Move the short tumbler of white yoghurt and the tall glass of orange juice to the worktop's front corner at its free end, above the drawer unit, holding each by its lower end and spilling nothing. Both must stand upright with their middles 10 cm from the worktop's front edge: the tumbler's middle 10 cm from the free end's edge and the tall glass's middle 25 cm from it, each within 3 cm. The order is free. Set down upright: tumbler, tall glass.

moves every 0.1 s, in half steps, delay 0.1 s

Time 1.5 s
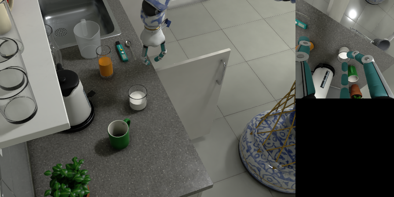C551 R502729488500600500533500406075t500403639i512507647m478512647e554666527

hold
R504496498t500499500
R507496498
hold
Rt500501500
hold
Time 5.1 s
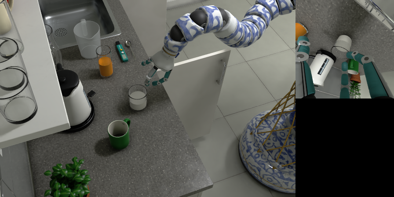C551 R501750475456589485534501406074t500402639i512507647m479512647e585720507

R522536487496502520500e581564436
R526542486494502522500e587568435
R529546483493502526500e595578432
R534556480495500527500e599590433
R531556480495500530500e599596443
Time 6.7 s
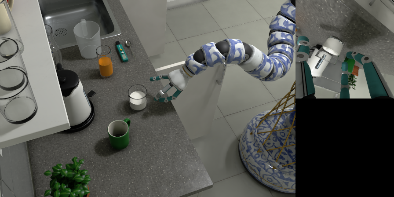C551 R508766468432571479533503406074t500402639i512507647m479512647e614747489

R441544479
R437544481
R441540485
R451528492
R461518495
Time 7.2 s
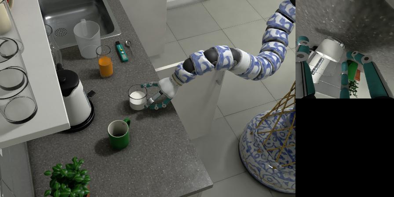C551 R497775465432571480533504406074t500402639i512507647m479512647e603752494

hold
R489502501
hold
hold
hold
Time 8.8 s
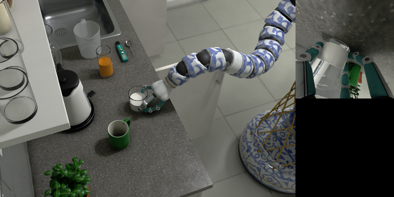C551 R493777464432570479533504406057t500434648i511511647m478515647e600752496

Rt500528500i500485497m501490498
hold
hold
R503484500
R503468497i500491498m502494499
R501450499i500487497m502491498e484490488
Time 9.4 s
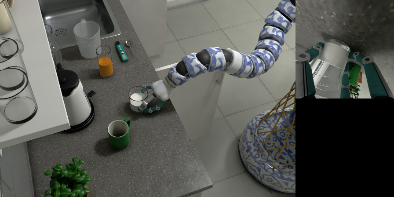C551 R493776464432571479533504406056t500436648i512512648m478516647e599751496

R503442500i498483495m502486497
R503450500i494482493m503483495
Ri492480492m505482494
R504482496i491480492m506481494
hold
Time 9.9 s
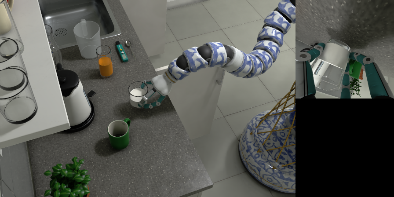C551 R493768464432571479533504406056t500437648i512513648m479517647e597749495

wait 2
R503496500
R504496498
R509496487
R518496471501498501500
R532496443
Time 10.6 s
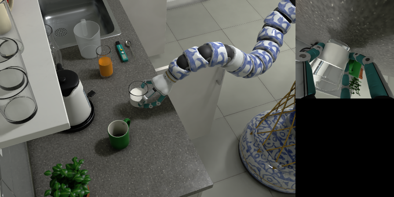C551 R493768463432571479533504406056t500436648i511513647m478516647e598749494

R545498419501496501500
R555498396
R562498384500496500500
R565496376500496500500
R568498376500496500500
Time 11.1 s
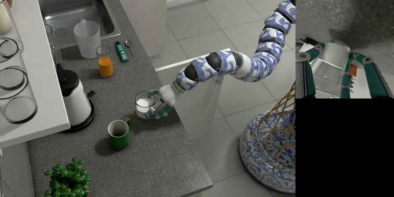C551 R502768446433571478535504406056t500436648i511513647m478516647e604748484

R569498374500494500500
R570500373
R567496373500494500500
R566496374
R569500374500494500500
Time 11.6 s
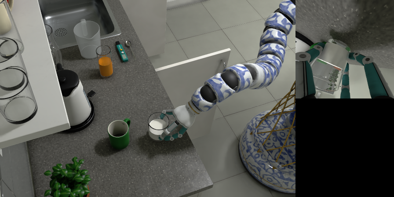C551 R515768420434571476538504408056t500436648i511513647m478516647e610744474

R566500377
R562502384500494500500
R556506397
R545522422
R531532447499498501500
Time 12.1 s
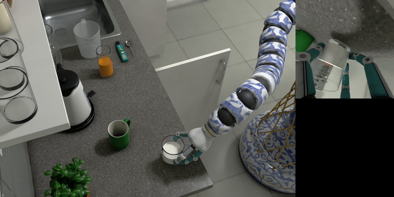C551 R527770396435572474541504409056t500436648i511513648m478516647e612739464

R518540471
R512540487
R507526495
hold
hold
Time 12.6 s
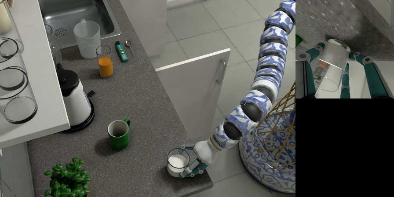C551 R529777391435571473541504409056t500436648i510512647m477515647e612742463

hold
Rt500498502i506503500m492505500
Rt500489499i508505500m490506500
Rt500486497i507504499m491506499
Rt500482494i506503500m493505499
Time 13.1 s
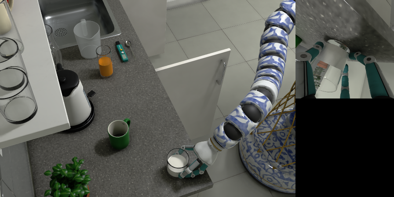C551 R530777391435571474541504409072t500427647i515515647m469519647e613742463

R501498501t500489497i501498500m500499500
Ri500495500m502497500
Rt500497501i498491501m504496501
Rt500496500i498491501
Rt500495498i499497500m502499500
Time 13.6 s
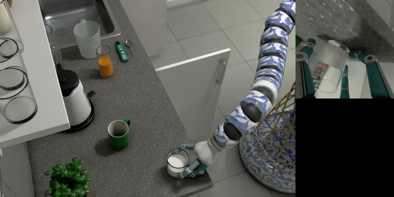C551 R530777391435571473541504409077t500413644i516510647m470518647e613742463

Rt500492497i499500500
Rt500492496i499503498
R501498499t500494497i499505498
Rt500494497i500503499
Rt500496498i501500500
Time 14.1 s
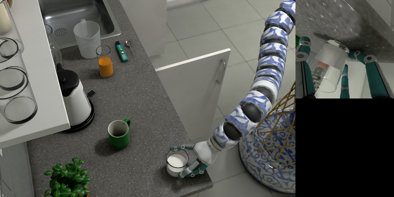C551 R529778391435571474541504409084t500403640i514512646m471517647e612742463

R509494502t500499499i502498501
R520488507t500502501
R543476512t500501501i501498501
R566462519i500499500
R578454529500500500500m499500500
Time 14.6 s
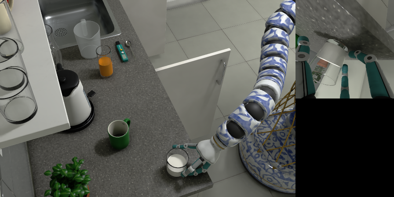C551 R535774392435571473542504409085t500402639i517510647m471517647e618743463

R575452545t500502500
R554460566
R524468588499502501500t500501500
R494486607500504503500t500498499
R472490616499504504500
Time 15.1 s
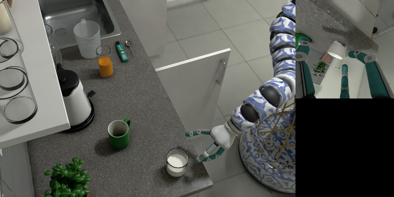C551 R544767405435570472542503409084t500403639i516510646m470517647e635745465

R454498625499506504500
R445498625
R438496627499504504500
R435498627499504504500
R430496627499504504500
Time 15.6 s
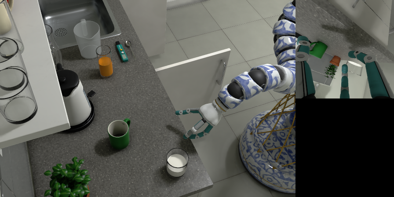C551 R533766430432568472540502408085t500402639i516510646m470517647e635748473

R427496625499504504500
R425496623499504504500
R425498621499504504500
R425498621499504504500
R424496622498504506500
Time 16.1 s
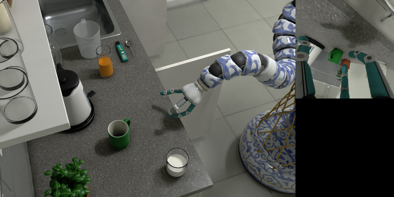C551 R518766454430566473538502407085t500402639i516510646m470517647e625751483

R425496621
R426496619498502506500
R425494621
R425494621498502506500
R422492621
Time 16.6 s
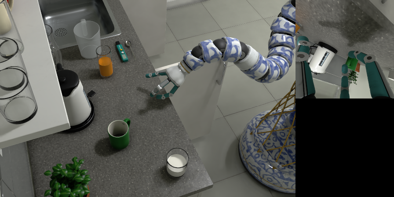C551 R502765479428563473537501407085t500402639i516510646m470517647e611753496

R421494617496504504500
R418494614
R412494612496504504500
R410494607
R413496602498502506500
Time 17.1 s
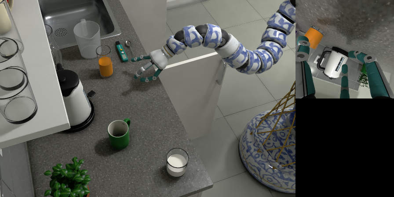C551 R485765502426561473534500406085t500402639i516510646m470517647e594755513

R419496591
R434496575
R454498552499500501500e462488555
R473500530499500501500
hold
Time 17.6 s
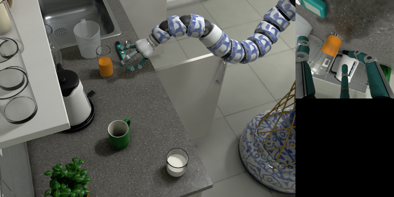C551 R472764516424559473534500406085t500402639i516510646m470517647e583754528

hold
hold
hold
R491506495
R478514491
R457530486
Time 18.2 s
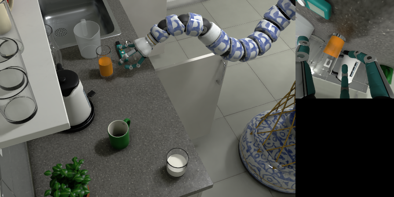C551 R470765516424559473534500406085t500402639i516510646m470517647e582754529

R441540482499502501500
R437542484
R441540485
R453530490
R461522495
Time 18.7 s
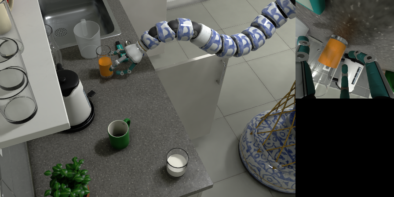C551 R459773513424559473533500406085t500402639i516510646m470517647e574756536

R474510499
R489504498
hold
hold
hold
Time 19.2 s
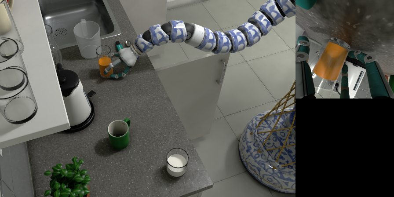C551 R454775513424559473533500406085t500402639i516510646m470517647e571755539

hold
hold
R503496497
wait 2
R501496499t500514506i496497500m509494500
Rt500523511
Rt500529512i496497500m510494500
Rt500527508
Ri496498500
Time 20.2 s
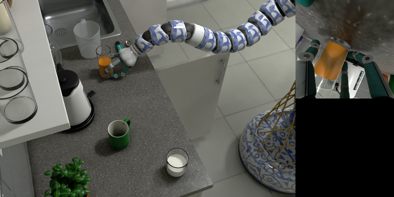C551 R454775513424559473533500406055t500431651i513508647m480511647e571755539

Rt500512500i496497499
Rt500510499i495496499
Rt500511499i496495498m502499500
Rt500516499i496494497m503498499
Rt500521498i497492495m504497498
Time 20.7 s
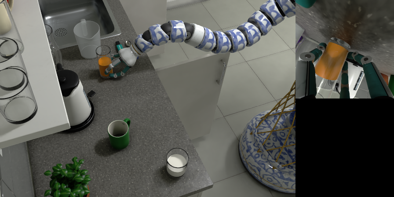C551 R454775513424559473533499406048t500440651i511509648m481512647e571755539

Rt500526498i500491496m505496497
Rt500531497i501488495m505493496
hold
hold
R503484497t500518497i498492500m499493500
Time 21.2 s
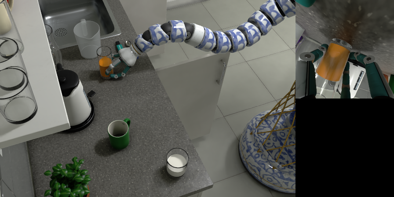C551 R454775513424559473533499406048t500445650i513513646m483516646e571755539

R503468497t500522497i497487500m497489500
R503452497t500527496i499484500m497486500
R503444500501500501500t500530495i497483498m500484499
R506452500i493481494m503483497
Rm505482495
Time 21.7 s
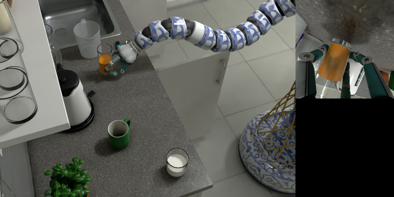C551 R454768513424559473533500406048t500447649i513513650m482517649e570751539

hold
hold
R503494500
hold
hold
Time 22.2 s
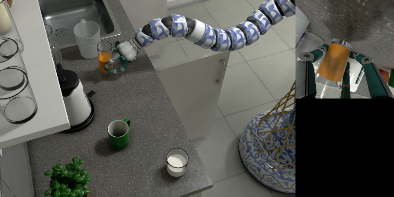C551 R454766513424559473533500406048t500447649i513513650m482516648e570750538

R512494487
R522494472
R541496445500500500500
R555498423
R569498404
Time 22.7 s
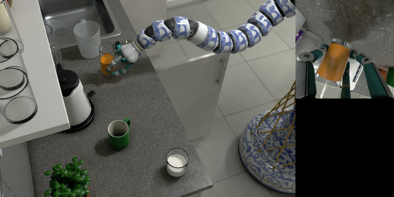C551 R459766506424559473533499406048t500446649i513513650m482516648e574751532

R579496393500500497500
R582494386e572498404
R585496383500500497500
R586496381499500499500
R586498381499500499500
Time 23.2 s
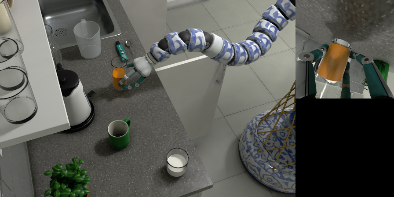C551 R474766484425560473533498406048t500446649i513513650m482516648e588752512

R586496381499500499500
R585496383499500499500
R585496383499500499500
R586496381500500497500
R586496381
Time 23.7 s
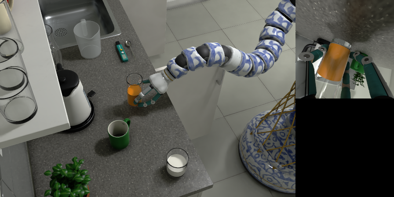C551 R491767461426560472533496406048t500446649i513513650m482516648e602752496

R586496381499500499500e566490435
R585496383499500499500
R584496384
R580498392499498499500e548502443
R572504404
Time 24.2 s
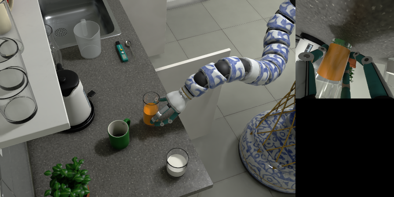C551 R507767437426561471533495406048t500446649i513513650m482516648e614751483

R555520426499500499500
R539534449
R522542472
R515540486
R508528494
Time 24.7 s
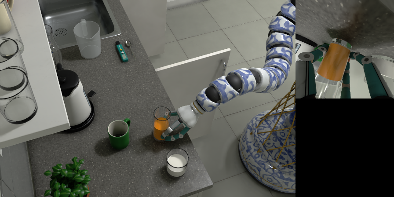C551 R514773427427562471533494406048t500446649i513513650m482516648e619755478

hold
hold
hold
hold
Rt500483498i500499500m490506500
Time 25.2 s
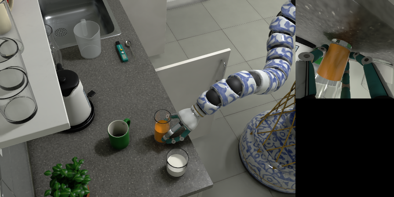C551 R515775426427562471533494406048t500446649i512513649m482516648e620756478

Rt500485499m491505500
Rt500476495i501500500m491506499
R500500503t500481495m493505500
Rt500488497m498502500
Rt500495500i501500501m501500501
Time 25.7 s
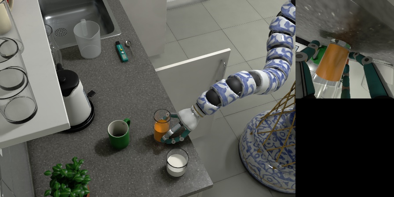C551 R515775427427562471533494406074t500420644i512513649m471522648e620756479

Rt500497501m502499501
Rt500496500i500499500
Rt500494498m501499500
Rt500493498
Rt500493498i499500500
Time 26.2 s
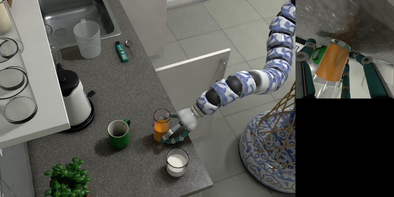C551 R515775427427562471533494406077t500413644i513513650m473521649e620756479

Rt500494498
Rt500493497
Rt500492495i502499499m499499499
Rt500492495i504499498m497498498
Rt500496498i506499499
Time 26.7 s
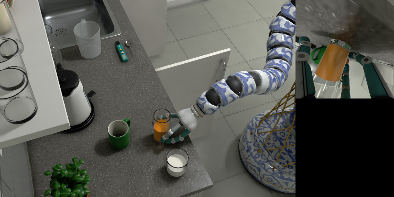C551 R515775427427562471533494406084t500401638i513512649m473520648e620756479

R503500500i503499498
Rt500501501i502499499m498499500
Rt500503502i501499499
Rt500503502m499499500
Rt500502501
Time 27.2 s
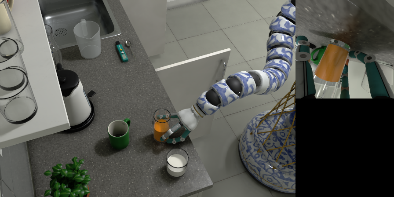C551 R515775427427562471533494406086t500402639i517511647m470518647e620757479

hold
hold
R511490502t500499499
R524478503i501500499
R543460506
R559444509
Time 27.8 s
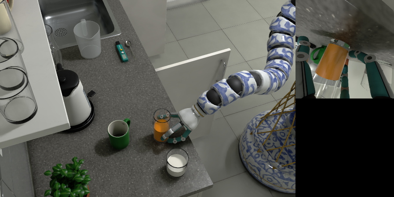C551 R517774427427562471533494406086t500402639i518511647m470518647e623756478

R572426513
R579414517
R579408519
R573408520
R562424518
